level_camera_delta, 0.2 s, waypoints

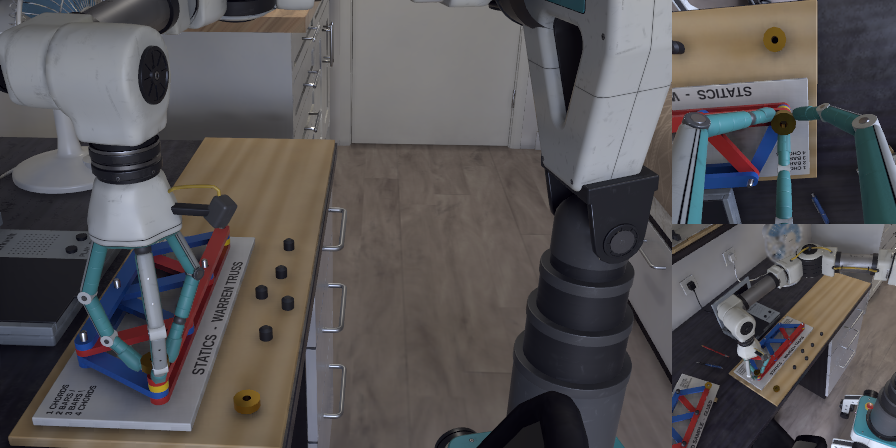R -182 441 586, 0 100 0, -61 0 -79, 22, tips 0 -17 199, 15 9 199, -15 9 199. Base. Camera 513, 0 44 90, 100 0 0

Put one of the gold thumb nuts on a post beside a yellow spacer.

R500500501500556500485t500510497i487491495m512491495 B500500500
